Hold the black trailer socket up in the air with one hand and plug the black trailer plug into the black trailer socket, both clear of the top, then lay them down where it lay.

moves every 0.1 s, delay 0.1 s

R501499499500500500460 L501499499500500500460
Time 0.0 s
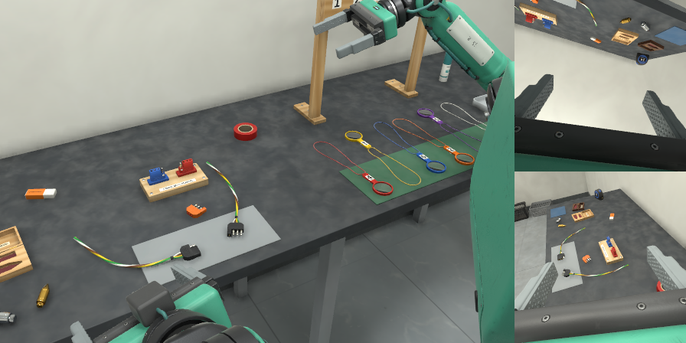C536 R536588490409532475472496596110e658628501 L466604338448545573421508439110e523657256

R500500496500498501460 L501500501499499499460
R498500491499495502461 L501502504497498497460
R493502483497490504500 L501506509494496493478
R489505474496485507500 L501510514490493489500
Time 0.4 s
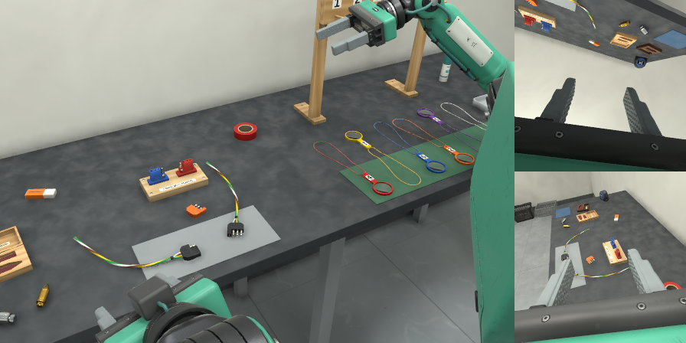C536 R534588485411528464462497593056e657629501 L466606341449553567425510435056e519655257

R485509464496479509500 L502513520487489485500
R482512455496474511500 L503516526484486482500e452459516
R478516451498471512500 L503518529482485480500e449448516
R476520450502471513500 L502520529482483479500e452446523
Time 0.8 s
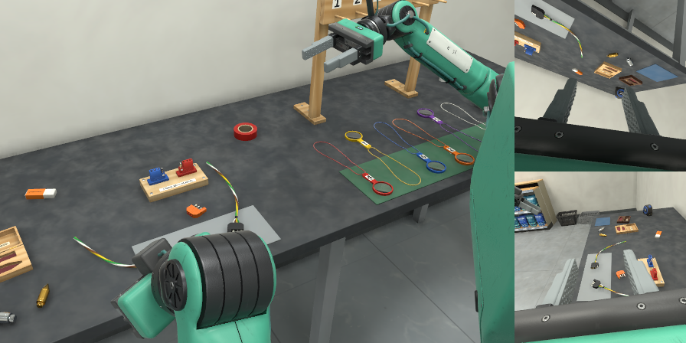C536 R527594469424515437435494576056e648633504 L466612350453576545440511421056e501639264

R475525453507474511500 L503520530484482480500e459453532
R476529458510477509500e452498516 L503519530486482482500e467461535
R476532462514480506500e448500513 L503519530488482483500e473467537
R475536466518482503500e443505508 L502520532489480482500e478469538
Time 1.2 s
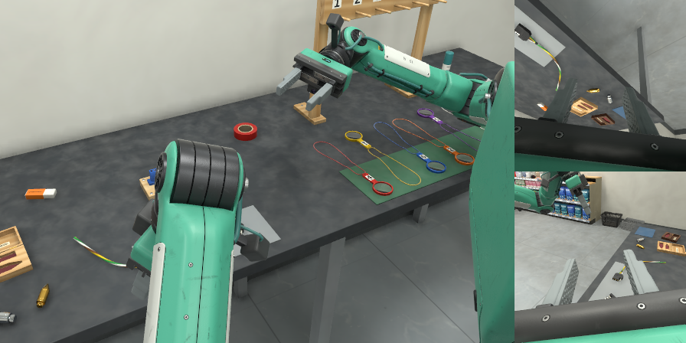C536 R516606451448516416415476548056e629633510 L467620363469594516466505406056e486622278

R473540470522484500500e440506504 L501522534491479482500e481470539
R472545475526487497500e438502501 L501525538492478482500e485473540
R472547479529490493500 L500528542494477481500e489477541
R474547485530492490500 L499529545498476480500e492479539
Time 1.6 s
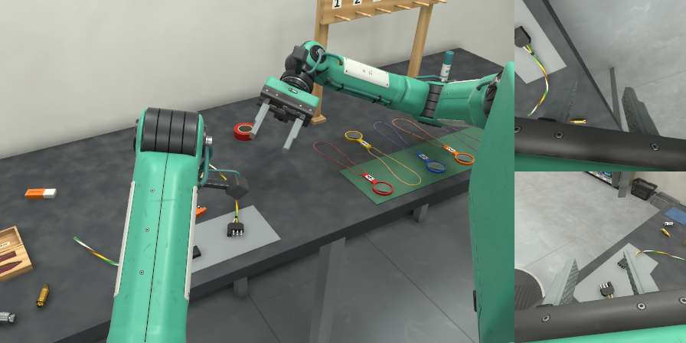C536 R502627440469552420406469517056e604634511 L466632382497600496503497400056e479610295

R475546490530494487500 L498531547501475480500e495483536
R478544495530496484500 L496532548505476480500e498491535
R481539498529498483500 L494531548508478481500e503508534
R485532500525499485500 L495528543509481483500
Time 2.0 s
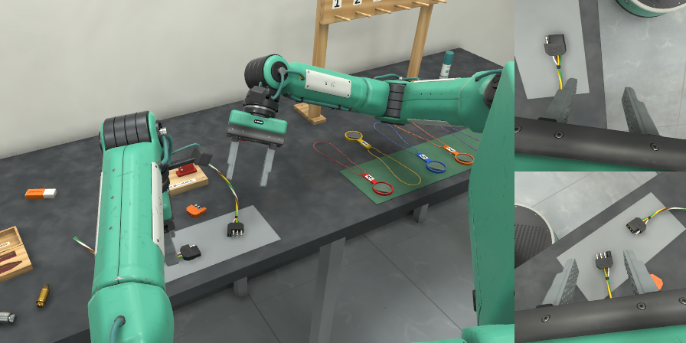C536 R494643438487581443401485502056e580631507 L464644400523597504532496405056e478606310

R488525500519499488500 L496523536509485486500
R493517500513500491500 L497515525508490491500
R496509500508500494500 L499509515506494495500
R499503500504500498500 L500504506504497498500
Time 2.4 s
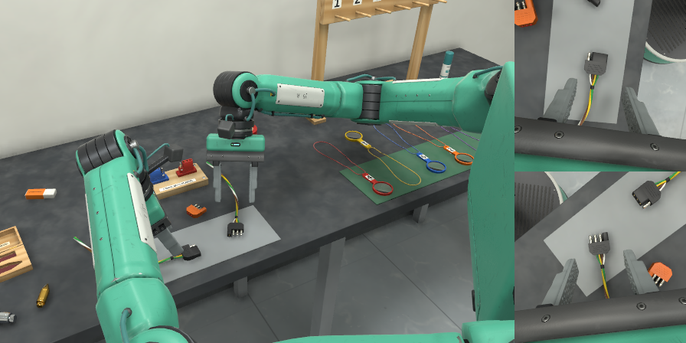C536 R490652438500592462400500500056e568629503 L462652412536592518547499412056e481613318

hold
hold
L501499500
hold
hold
